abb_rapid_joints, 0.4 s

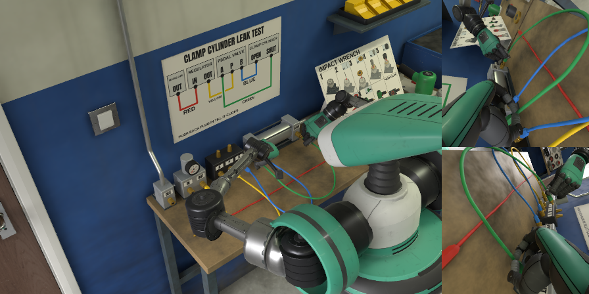R joints 64 53 -62 56 116 -67 -115, 597 -360 35, 42 2 -91, -7 100 -1, 0, tips 18 38 107, 19 54 108, 6 45 63, -10 44 56, -22 42 51. L joints 83 17 -91 83 61 -41 -18, 568 -102 86, 47 6 -88, -12 99 0, 0, tips 17 -38 108, 19 -53 109, 7 -46 62, -10 -44 56, -22 -42 51. Torso joints 269. Base. Camera -374 671 1139, 66 -43 -62, -58 -81 -6
T_ROB_R: MoveAbsJ [63.9,52.8,-61.7,56.0,115.8,-66.6,-114.8], vmax, fine, tool0;
T_ROB_R: g_MoveTo 0.0;
T_ROB_R: Set_thumb [17.8,38.2,106.5];
T_ROB_R: Set_index [18.9,53.6,108.5];
T_ROB_R: Set_middle [6.4,44.7,62.6];
T_ROB_R: Set_ring [-9.8,43.8,55.8];
T_ROB_R: Set_little [-21.7,42.1,50.8];
T_ROB_L: MoveAbsJ [83.0,17.2,-90.9,82.8,61.3,-40.8,-17.6], vmax, fine, tool0;
T_ROB_L: g_MoveTo 0.0;
T_ROB_L: Set_thumb [17.2,-38.3,107.5];
T_ROB_L: Set_index [18.8,-53.1,109.0];
T_ROB_L: Set_middle [6.8,-45.7,62.2];
T_ROB_L: Set_ring [-10.2,-43.6,55.6];
T_ROB_L: Set_little [-21.9,-41.8,50.6];
Set_torso [268.5];
Set_base [0.0,0.0,0.0];

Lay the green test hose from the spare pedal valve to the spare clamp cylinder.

T_ROB_R: MoveAbsJ [64.9,50.8,-61.7,52.7,115.4,-67.4,-115.8], vmax, fine, tool0;
T_ROB_R: g_MoveTo 0.5;
T_ROB_R: Set_thumb [21.8,62.7,88.0];
T_ROB_R: Set_index [24.8,30.1,89.0];
T_ROB_R: Set_middle [6.4,45.2,62.4];
T_ROB_R: Set_ring [-10.0,43.3,55.3];
T_ROB_R: Set_little [-21.4,42.1,50.9];
T_ROB_L: MoveAbsJ [83.0,17.1,-90.9,82.5,61.5,-40.7,-17.8], vmax, fine, tool0;
T_ROB_L: Set_thumb [19.4,-52.9,99.1];
T_ROB_L: Set_index [22.2,-40.0,100.5];
T_ROB_L: Set_middle [6.8,-45.7,61.6];
T_ROB_L: Set_ring [-10.4,-43.7,55.5];
T_ROB_L: Set_little [-21.4,-41.7,50.7];
Set_base [-0.1,0.0,0.0];
